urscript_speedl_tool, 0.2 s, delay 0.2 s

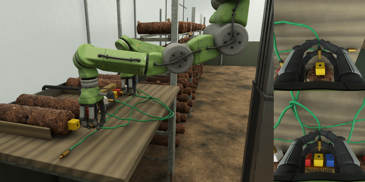R -43 325 1079, 8 100 -2, -26 1 -96, 0, tips 18 -7 147, 18 7 147, -18 12 146, -18 -11 146. L -165 342 735, 4 100 -2, -40 0 -92, 1, tips 18 6 147, 18 -10 148, -18 -11 146, -18 12 146. Base. Camera 400, -1 28 96, 100 3 0

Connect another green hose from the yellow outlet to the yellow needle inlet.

speedl(in_tool([0.000, 0.000, 0.000, 0.00, 0.00, 0.00]), a=5) # right
rq_move(255) # right
set_thumb([0.000, 0.000, 0.000]) # right
set_index([0.000, 0.000, 0.000]) # right
set_middle([0.000, 0.000, 0.000]) # right
set_ring([0.000, 0.000, 0.000]) # right
speedl(in_tool([-0.007, -0.001, -0.001, 0.00, 0.00, 0.00]), a=5) # left
rq_move(255) # left
set_thumb([0.000, 0.000, 0.000]) # left
set_index([0.000, 0.000, 0.000]) # left
set_middle([0.000, 0.000, 0.000]) # left
set_ring([0.000, 0.000, 0.000]) # left
set_base([0.000, 0.000, 0.00])
